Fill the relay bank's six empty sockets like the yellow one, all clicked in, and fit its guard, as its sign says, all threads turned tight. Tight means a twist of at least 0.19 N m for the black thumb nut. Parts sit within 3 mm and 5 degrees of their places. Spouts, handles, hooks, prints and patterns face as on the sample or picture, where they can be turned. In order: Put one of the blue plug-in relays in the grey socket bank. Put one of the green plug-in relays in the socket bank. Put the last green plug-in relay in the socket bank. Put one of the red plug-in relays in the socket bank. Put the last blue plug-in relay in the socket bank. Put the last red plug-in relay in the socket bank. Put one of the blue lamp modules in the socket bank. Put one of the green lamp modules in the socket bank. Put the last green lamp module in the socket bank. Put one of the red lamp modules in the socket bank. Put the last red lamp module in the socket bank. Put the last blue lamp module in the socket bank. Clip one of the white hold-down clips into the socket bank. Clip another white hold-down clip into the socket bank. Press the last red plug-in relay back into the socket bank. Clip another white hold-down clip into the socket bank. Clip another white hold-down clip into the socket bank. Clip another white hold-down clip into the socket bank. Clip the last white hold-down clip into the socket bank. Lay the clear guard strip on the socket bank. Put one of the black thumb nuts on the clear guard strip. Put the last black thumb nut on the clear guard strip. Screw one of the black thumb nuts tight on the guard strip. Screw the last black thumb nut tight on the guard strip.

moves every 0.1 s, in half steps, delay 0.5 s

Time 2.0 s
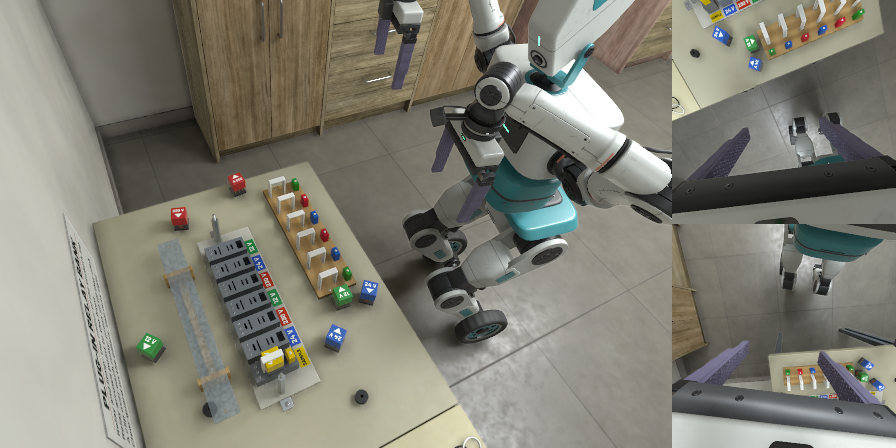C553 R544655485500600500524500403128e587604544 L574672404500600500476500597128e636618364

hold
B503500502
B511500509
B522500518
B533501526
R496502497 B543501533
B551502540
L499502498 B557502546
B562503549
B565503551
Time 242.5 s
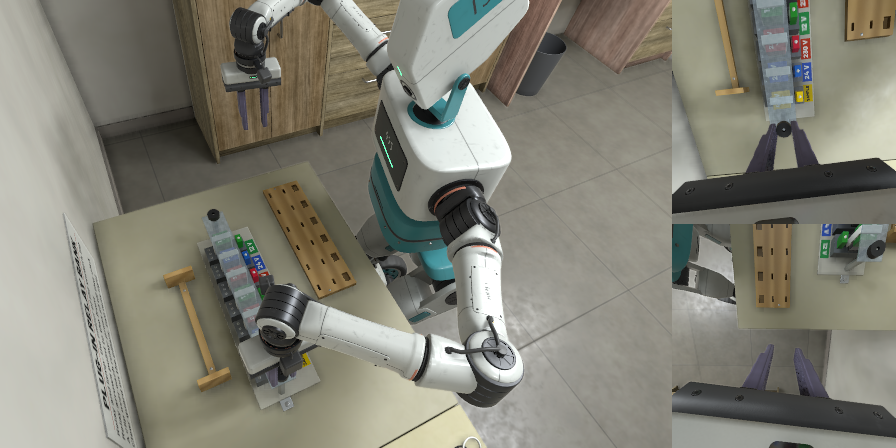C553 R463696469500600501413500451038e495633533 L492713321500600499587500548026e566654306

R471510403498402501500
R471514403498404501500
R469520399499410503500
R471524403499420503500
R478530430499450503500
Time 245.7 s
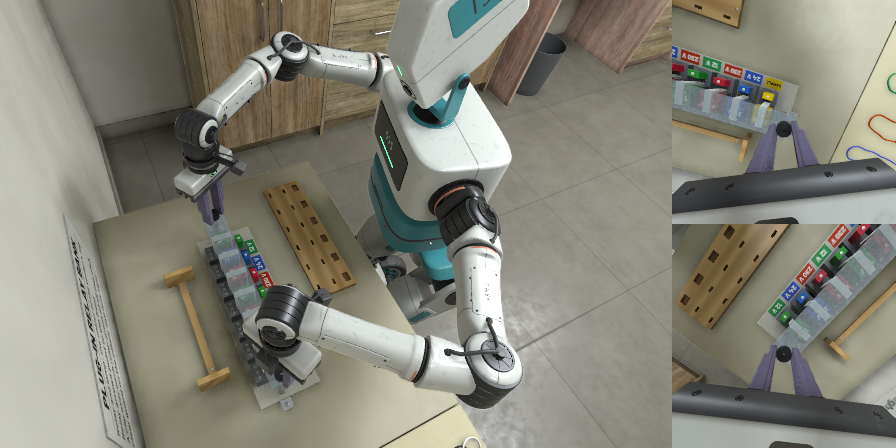C553 R447713412500600500434500425027e484646477 L492713321500600500567500425027e565655306

R501500502500608500500 L502502499499600498500
R501500502500606500500 L502502499499600498500
R501500502502606499500 L502502499500600500500
R501500502502608499500 L502502499500600500500
R501500502500608500500 L502502499500600500500e498498501
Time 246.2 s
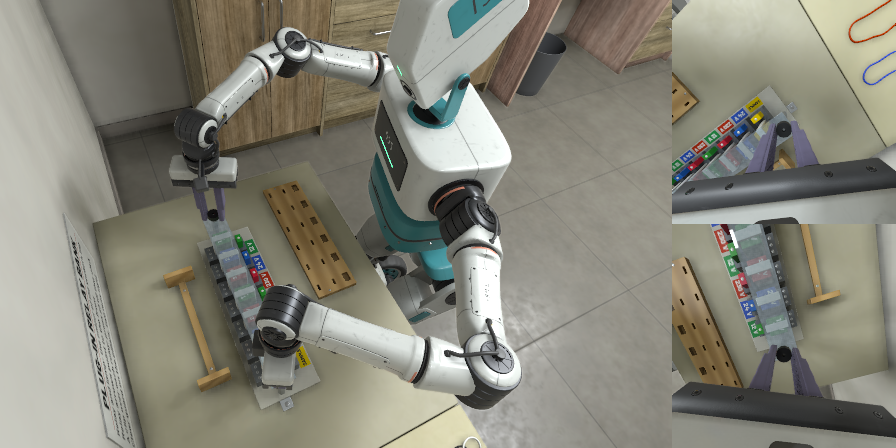C553 R446713412500600500402500517027e485643476 L492713321499600500478500402027e565655306

R501500502500608500500 L502502499500600500500
R500500500502608499500 L502502499500600500500
R500500500502606499500e514484488 L501502497500600500500
R500500500500606500500 L501502497500600500500
R500500500500608500500 L501502497498600501500
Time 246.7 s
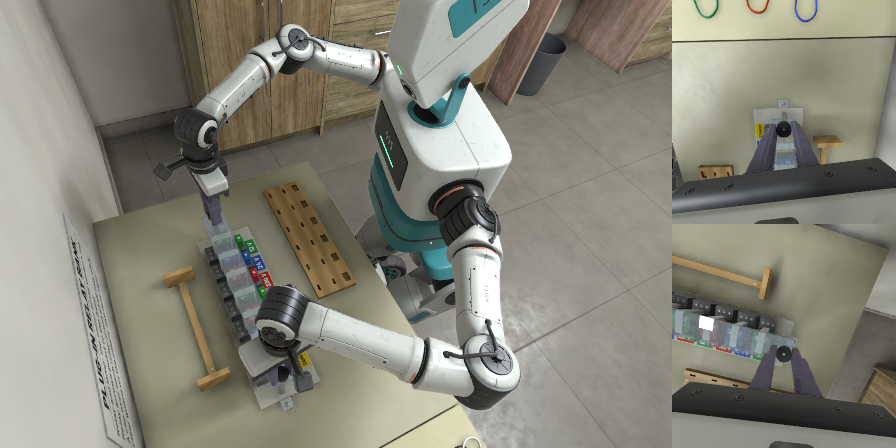C553 R446713412500600500463500593027e486640476 L492713321500600501408500461027e565656306

R500500500500608500500e504496498 L501502497498600501500e502498499
R500500500500608500500 L501502497500600500500
R500500500500608500510 L501502497500600500510
R500500500500606500509 L501502497500600500500
R500500500500600500500 L501502497500594500500
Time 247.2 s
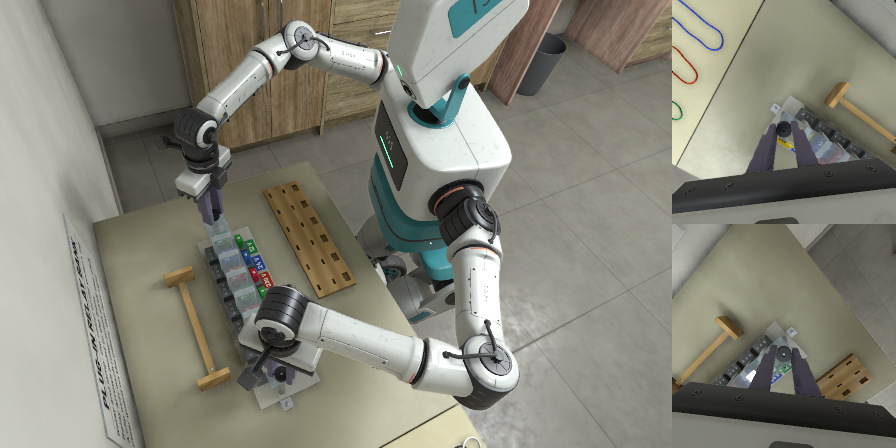C553 R446713412500600500567500574027e489636473 L492713321500600500420500560027e565657305

R500500500502562499500 L499502498500558500500
R500500500500514500500 L498498501500512500500
R500500500500456500500 L498498501500456500500e503490501
R500498500500412500500 L500500500500412500500
R500500500500392500500 L500500500500394500500
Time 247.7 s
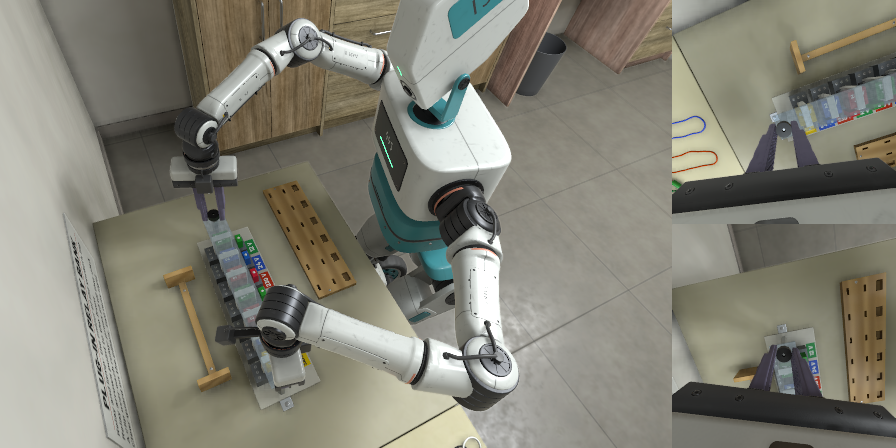C553 R446713412500600500600500493027e491634472 L493713321500600500492500600036e565658305

R500502500500390500500 L498500501500390500500
R500500500500390500500 L498500501500388500500
R500500500500390500500 L500500500500388500500e498496501
R500500500500390500500 L500500500500390500500
R500500500500388500500 L500500500500390500500
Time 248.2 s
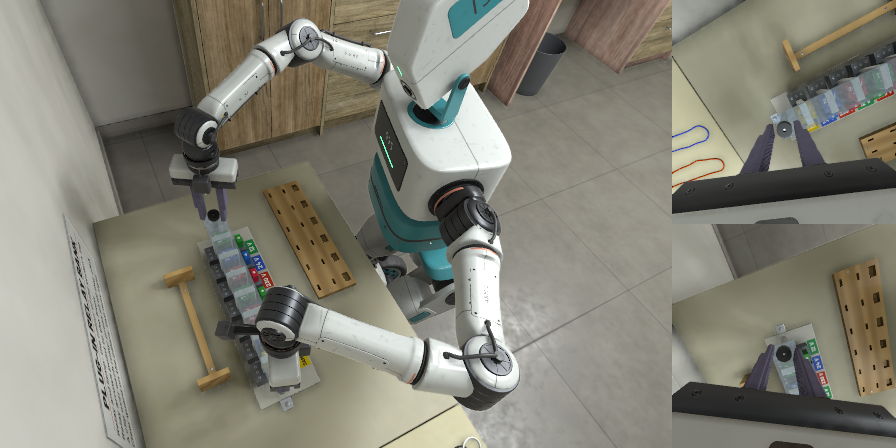C553 R447713412500600500598500519036e489636473 L493714321500600500466500594037e565657305

R500500500500388500500 L500500500500390500500e503492501
R499500498500390500500 L500500500500388500500
R500502500500390500500 L500500500500388500500
R500500500500390500500 L500502500500390500500
R500500500500390500500 L500500500500390500500
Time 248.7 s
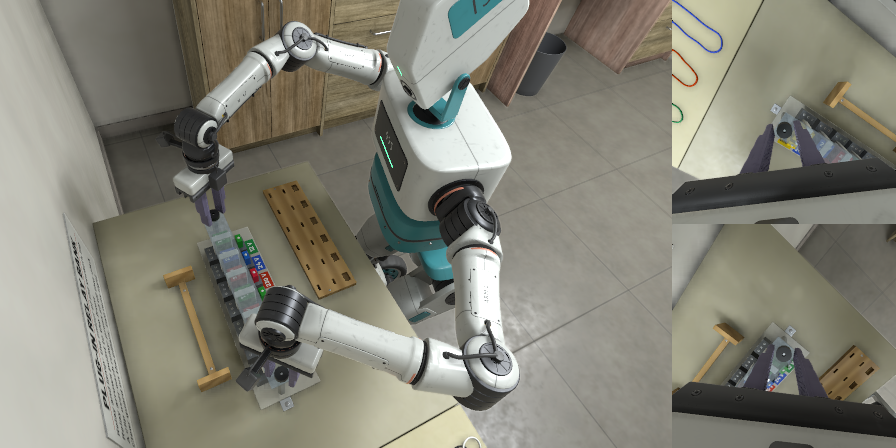C553 R447713412500600500533500594036e487640475 L492713321500600500401500517037e565657305

R500500500500390500500 L500498500500390500500
R500500500500388500500e497506504 L500500500500390500500e503492501
R500500500500388500500 L500500500500390500500
R500500500499390498500 L500500500500388500500
R500502500499390498500 L500500500500388500500
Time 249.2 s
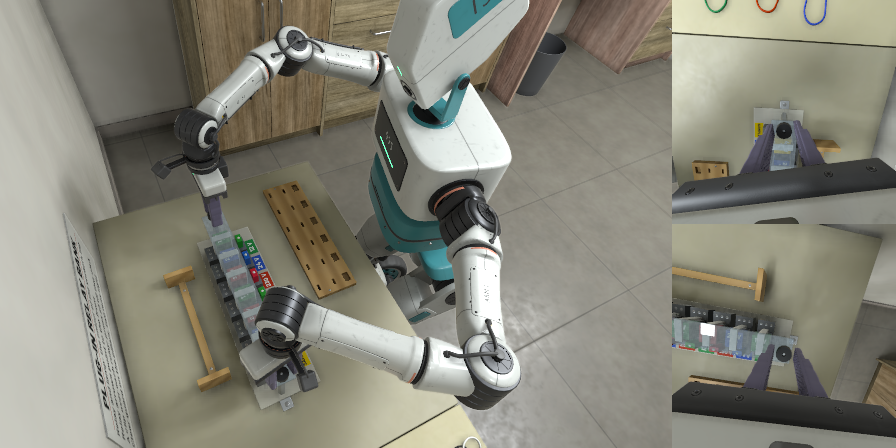C553 R447713412500600500435500576036e485644476 L492714321500600500436500423037e565656306

R500500500500390500500 L500500500500390500500
R500500500500390500500 L500500500498390501500e503492501
R500500500500390500500 L500500500498390501500
R500500500500390500500 L498500501500390500500
R500500500500388500500 L500500500502390499500
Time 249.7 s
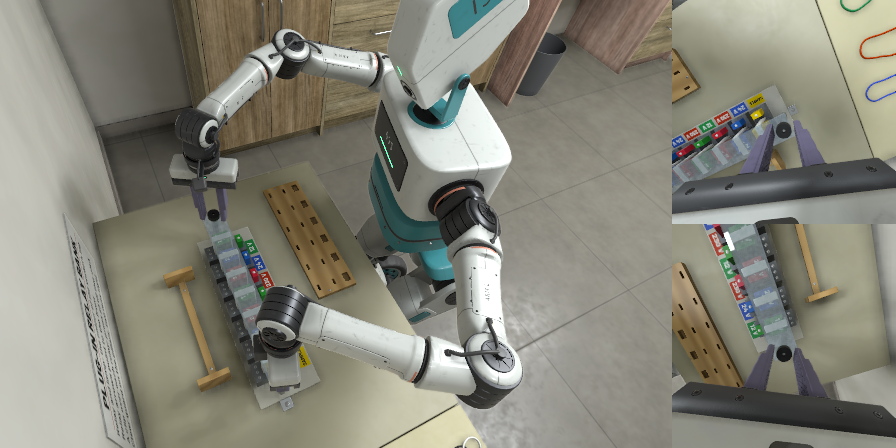C553 R446713412500600500402500481036e484646477 L492714321500600500535500406037e566655306

R500502500500388500500 L500500500500388500500
R500500500500390500500e500502500 L500500500500388500500e501492502
R500500500500390500486 L500500500500390500485
R500500500500390500500 L500498500500390500500
R500500500500396500500 L500500500500396500500
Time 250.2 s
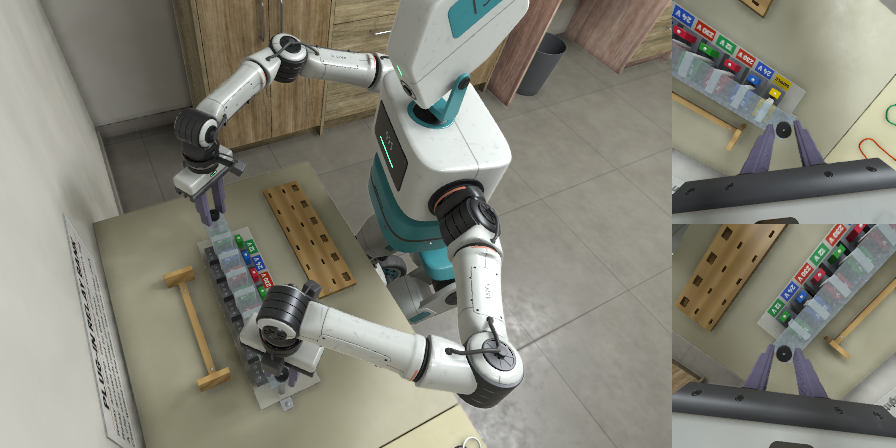C553 R446713412500600500467500406036e483649478 L492714321500600500598500483037e566655306

R500500500500436500500 L500500500500436500500
R500500500500478500500 L500500500500478500500
hold
hold
hold
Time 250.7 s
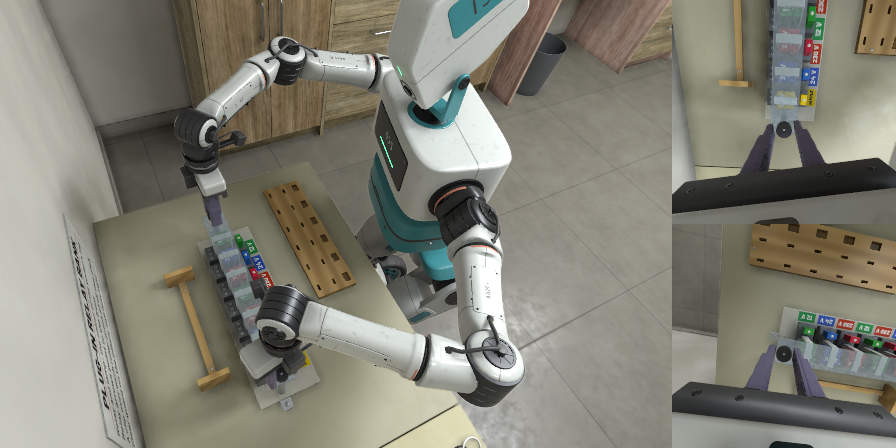C553 R446713412500600500565500424027e482651478 L492713321500600500565500576037e566654306

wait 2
R500500500500508500500 L500500500500508500500
R500500500500546500500 L500500500500546500500
R500500500500588500500 L500500500500588500500e498496501
R500500500500606500500 L500500500500606500500
R500500500500610500500 L500500500500610500500
R500500500500612500500 L500500500500612500500
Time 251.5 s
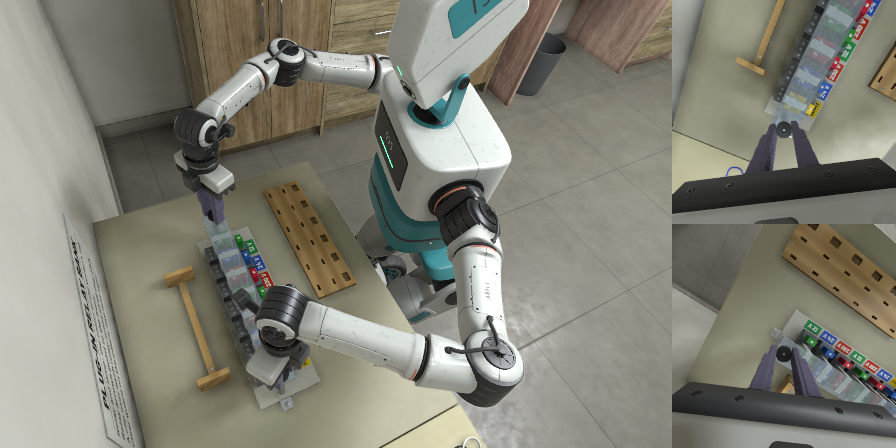C553 R446713412500600500577500437027e482651478 L492713321500600500550500587027e566654306

R500500500500610500500e504486500 L500500500500612500500
R500500500500610500500 L500500500500610500500
R500500500500610500500 L500500500500610500500e500500500
R500500500500610500500 L500500500500610500500
R500500500502612499500 L500500500500610500500
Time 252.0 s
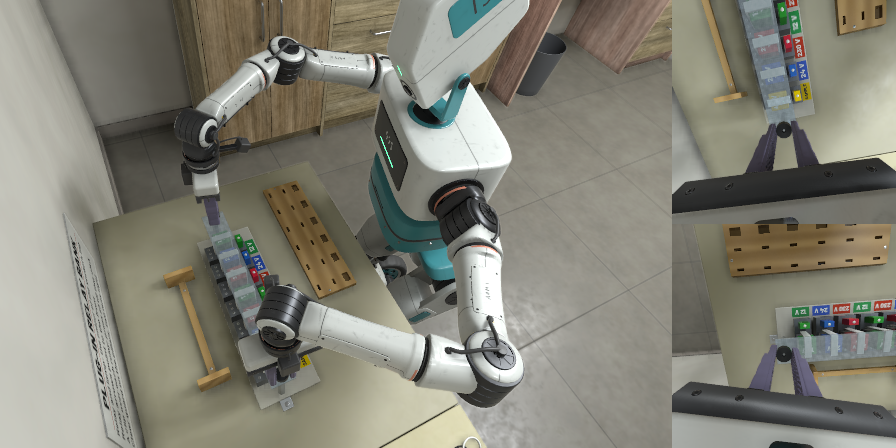C553 R446713412500600500503500400027e482649478 L492713321500600500598500519027e566654306

R500500500502612499500 L502500499500610500500e500500500
R500500500500610500500 L502500499500612500500
R500500500500610500500 L502500499500612500500
R500500500500612500500 L500500500500610500500
R500500500500612500500 L502500499500610500500e500500500
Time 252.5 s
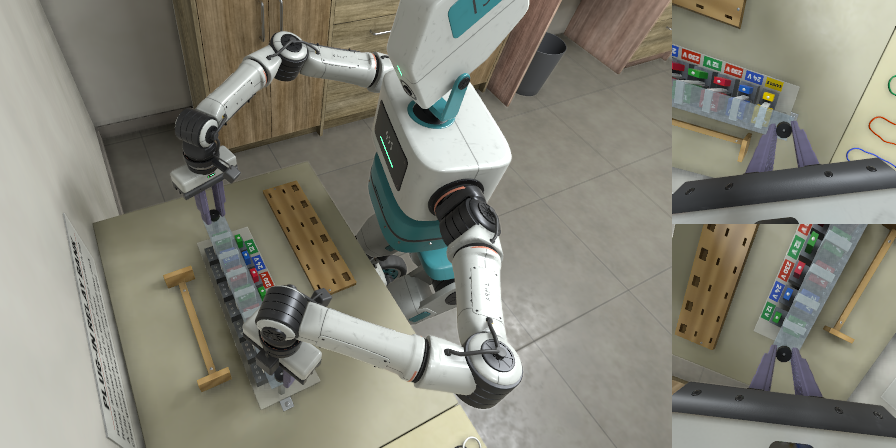C553 R446713412500600500410500457027e484647477 L492713321500600500558500418027e565655306

R500500500500610500500e507484496 L502500499500610500500
R500500500500610500500 L502500499500612500500
R500500500500610500500 L502500499500612500500
R500500500500610500500 L502500499500610500500
R500500500500610500500 L502500499500610500500e498498501
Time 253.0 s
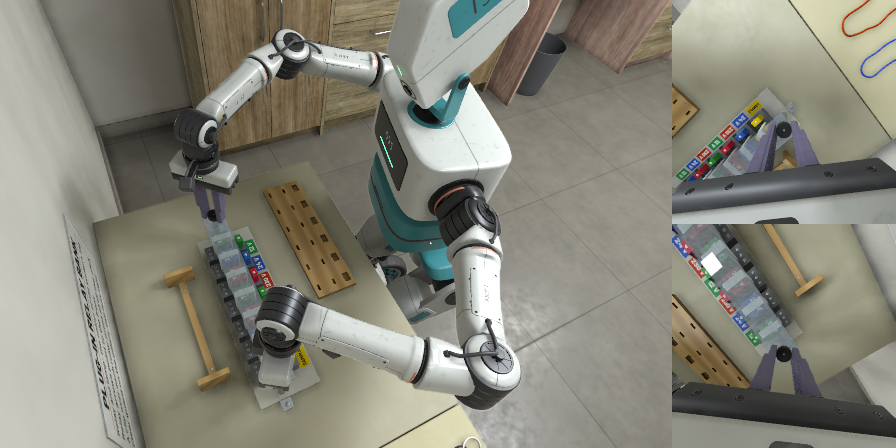C553 R446713412500600500412500548027e484644477 L492714321500600500468500405027e565656306

R500500500500610500500 L502500499500610500500
R500500500500612500500 L502500499500610500500
R500500500500612500500e511482490 L501500497500612500500
R500500500502610499500 L501500497500612500500
R500500500502610499500 L501500497500610500500e500500500
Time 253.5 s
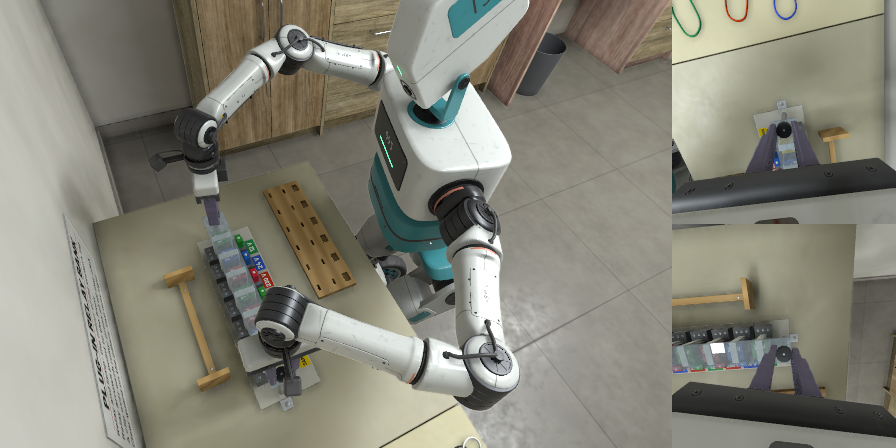C553 R446713412500600500497500600027e486641476 L492714321500600501402500481027e565656306

R500500500500610500510 L501500497500610500510
R500500500500610500500 L499500498500610500509
R500500500502604499500 L501500497500602500500
R500500500502566499500 L500500500500564500500e504494500
R500500500500516500500 L501500502500516500500
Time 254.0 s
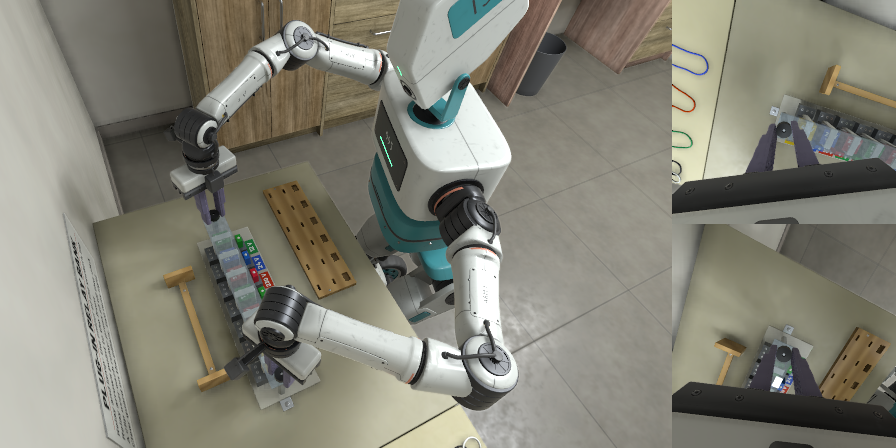C553 R446713412500600500585500553027e489637473 L492714321501600500434500576027e565657305

R501500502500458500500 L499500503500458500500
R500500500500414500500 L498502501500412500500
R500500500500396500500 L499500498500392500500
R500500500500394500500 L500500500500390500500
R502500499500394500500 L500500500500388500500
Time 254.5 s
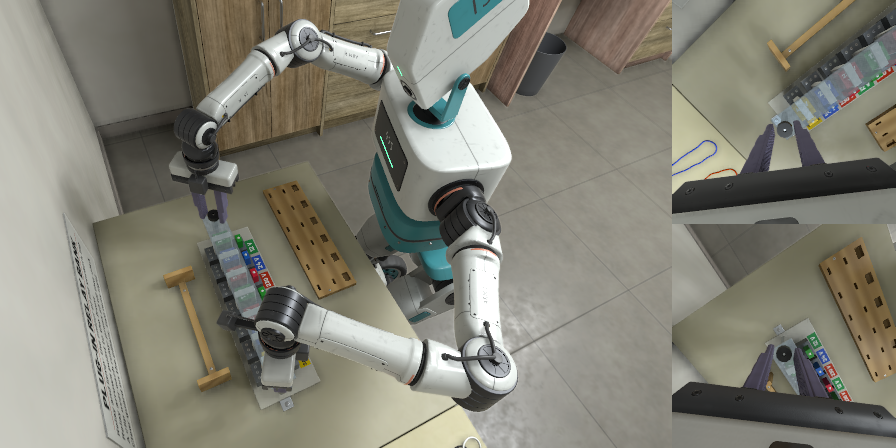C553 R446713412500600500597500475037e490635472 L493714320501600500508500600036e565657305

R500500500500394500500 L500500500500388500500e503492501
R500500500500394500500 L500500500500390500500
R500500500500394500500 L500498500500390500500
R500500500500394500500 L500500500500390500500
R500502500500394500500e496506505 L500500500500390500500
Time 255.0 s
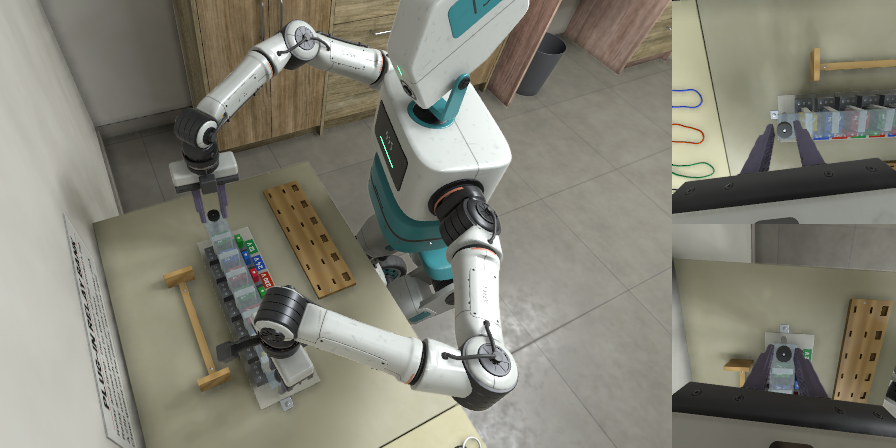C553 R447713412500600500584500554037e488638474 L492714321501600500430500572036e565657305

R500500500500394500500 L500500500500388500500
R500500500500394500500 L500500500500388500500
R500500500500394500500 L500502500500390500500e503494501
R500500500500394500500 L500500500498390501500
R500500500500394500500 L500498500498390501500
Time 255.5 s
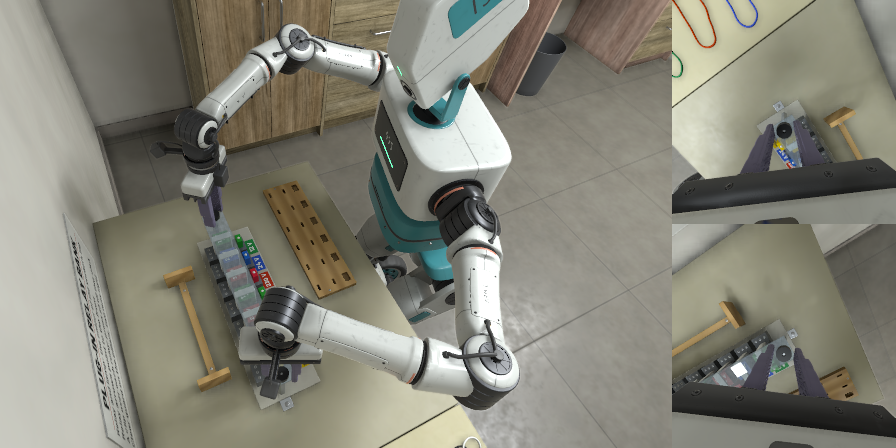C553 R447713412500600500499500600037e486641475 L492714321500600500403501476036e565656305

R500500500499394498500 L500500500500390500500
R500500500499394498500 L500502500500388500500e504496500
R500500500500394500500 L500500500500388500500
R500500500500394500500 L500498500500390500500
R500500500500394500500 L500500500500390500500
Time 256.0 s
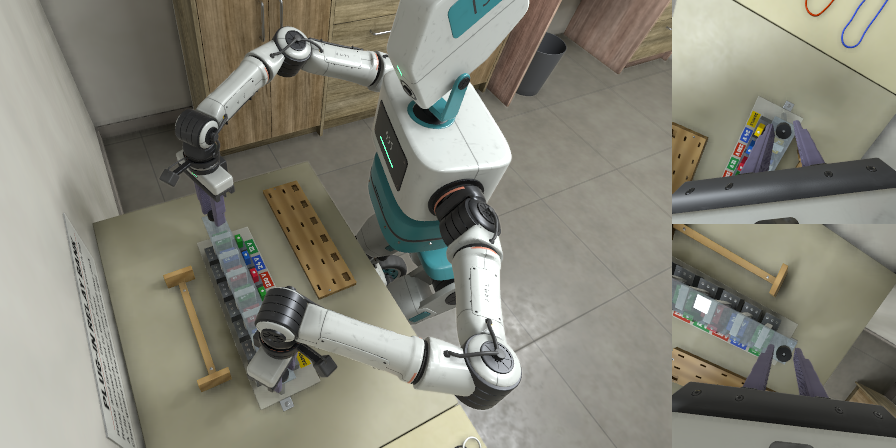C553 R447713412500600500415499553037e484644477 L492714321500600500473500404036e565656306

R498500501500394500500e498502501 L500500500500390500500e504494503
R500500500500394500500 L500500500500390500500
R500500500500394500500 L500500500500390500500
R500502500500392500500 L500500500500388500500
R500500500500392500500 L500500500500388500500e503494501
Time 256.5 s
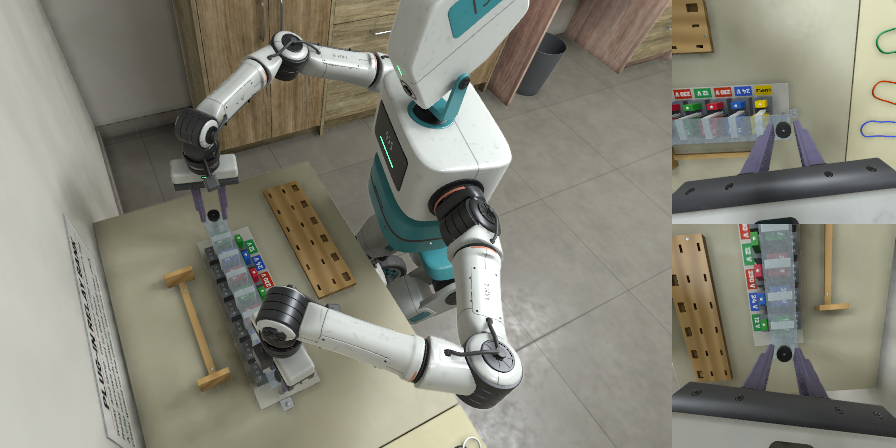C553 R446713412500600500410500457037e483648478 L492714321500600500570500428036e565655306

R500500500500394500485 L500500500500390500486
R500500500500394500500 L500500500500390500500
R500500500500402500500 L500500500500396500500
R500500500500438500500 L500500500500436500500
L500500500500478500500
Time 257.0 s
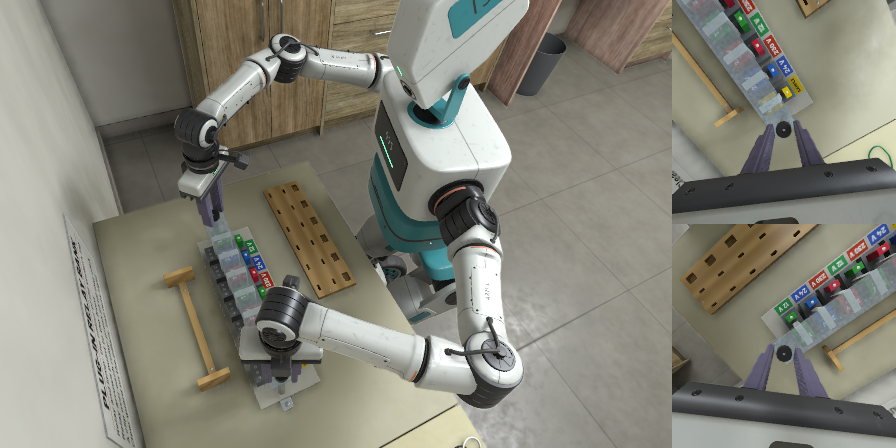C553 R446713412500600500489500401037e483649478 L492714321500600500597500525036e566654306

R500500500
hold
hold
hold
hold
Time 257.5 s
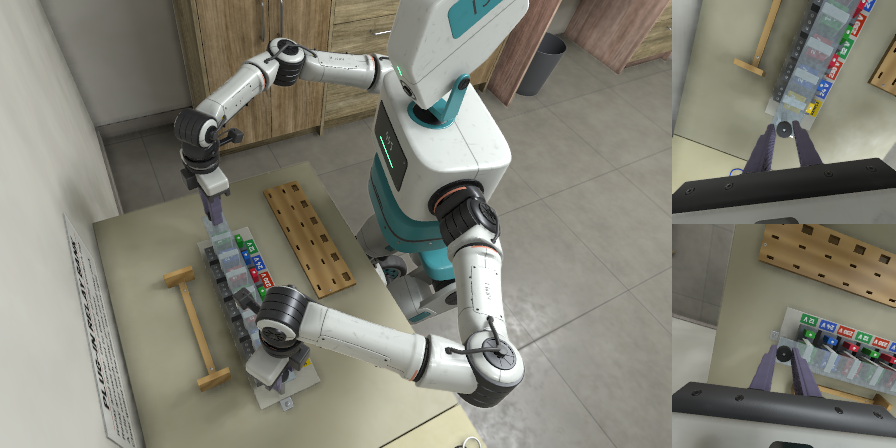C553 R446713412500600500562499421026e482651478 L492714321500600500549500587027e566654306

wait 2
R500500500501506502500 L500500500500508500500
R500500500501544502500 L500500500500546500500e498496501
R500500500500584500500 L500500500500588500500
R500500500500602500500 L500500500500608500500
R500500500500606500500e503488496 L500500500500610500500
R500500500500608500500 L500500500500610500500
R500500500500606500500 L500500500500610500500e498498501
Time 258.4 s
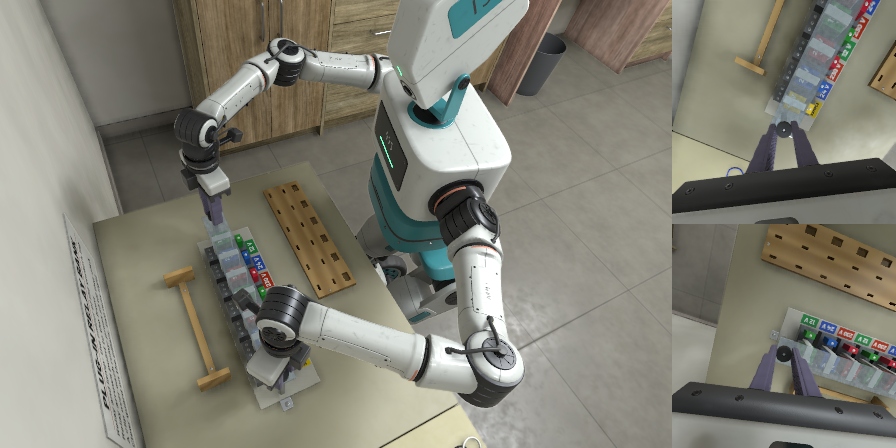C553 R446713412500600500556500417026e482651478 L492714321500600500555500584027e566654306

R500500500500606500500 L500500500500610500500
R500500500500606500500 L500500500498612501500
R500500500500606500500 L500500500498612501500
R500500500500606500500 L500500500500610500500
R500500500500606500500e505486497 L502500499500610500500e502498499
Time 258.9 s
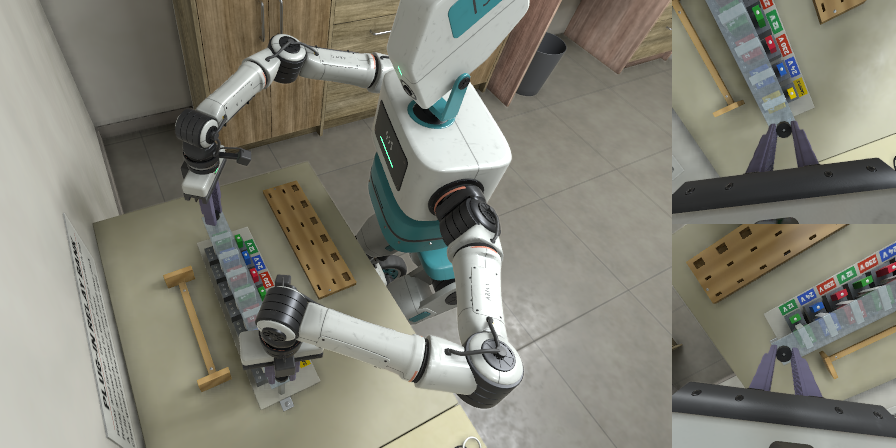C553 R446713412500600500455500411026e483648478 L492714321500600500599500488027e566654306

R500500500500606500500 L502500499500610500500
R500500500500608500500 L502500499500610500500
R500500500500608500500 L502500499500612500500
R500500500500606500500 L502500499500612500500
R500500500500606500500 L502500499500610500500e498498501
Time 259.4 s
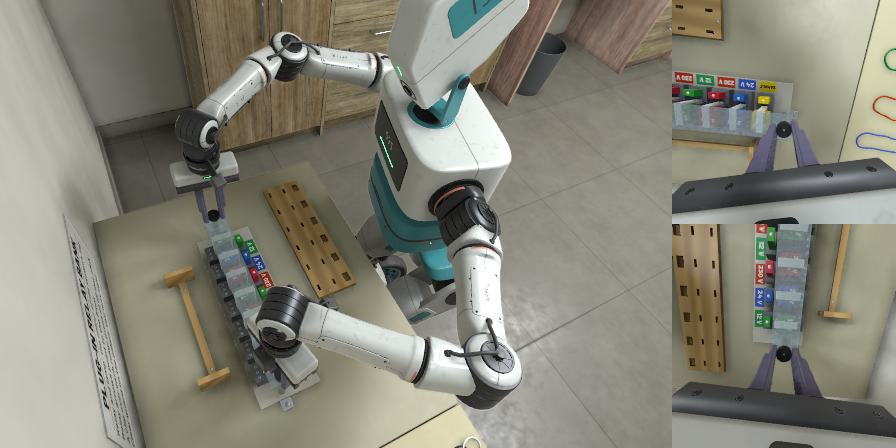C553 R446713412500600500402500480026e484646477 L492714321499600500549500413027e566655306

R500500500500606500500e507488496 L502500499498610501500
R500500500500606500500 L502500499498610501500
R500500500500606500500 L501500497500610500500
R500500500500606500500 L501500497500610500500
R500500500500606500500 L501500497498610501500e500500500
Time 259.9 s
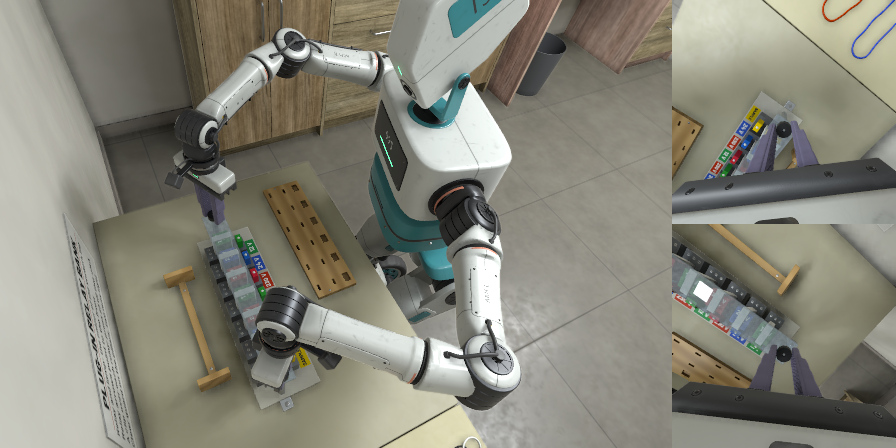C553 R446713412500600500431500572026e485644476 L492714321500600501448501414027e565656306

R500500500500606500500e511482495 L501500497498610501500
R500500500500606500500 L501500497498612501500
R500500500500606500500 L501500497500612500500
R500500500500606500500 L501500497500610500500
R500500500500606500510 L499500498498610501510e500500500
